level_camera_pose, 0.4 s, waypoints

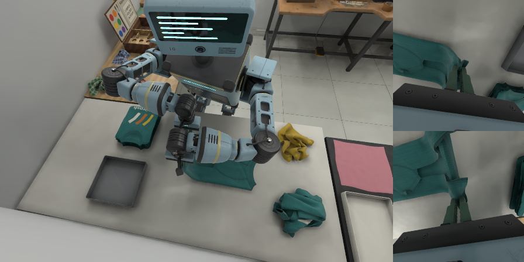R -64 785 462, 0 100 -1, -98 0 19, 8. L -89 790 313, -1 100 0, -98 -1 18, 8. Base. Camera 1741, -3 86 52, 100 3 0
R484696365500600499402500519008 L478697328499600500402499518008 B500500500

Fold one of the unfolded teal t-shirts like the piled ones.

R484696365500600499402500519007 L478697328499600500402499518006 B494523500
